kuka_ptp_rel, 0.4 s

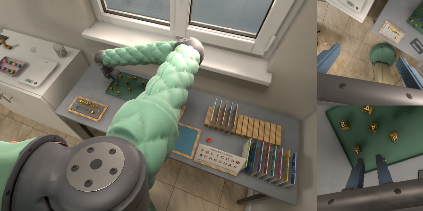R joints 71 20 -106 85 64 -68 101, 776 17 863, 13 -7 -99, -44 -90 1, 23. L joints 114 69 -100 112 102 -98 44, 678 425 1416, 0 0 -100, 0 -100 0, 110. Torso joints 915. Base. Camera 46 -337 1783, 51 7 -85, 7 -100 -4

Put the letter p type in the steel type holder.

R: PTP_REL {A1 -1.37, A2 -1.10, A3 3.19, A4 -10.36, A5 1.66, A6 -3.36, A7 17.16}
L: PTP_REL {A1 0.06, A2 0.00, A3 0.03, A4 -0.01, A5 0.05, A6 -0.06, A7 0.00}
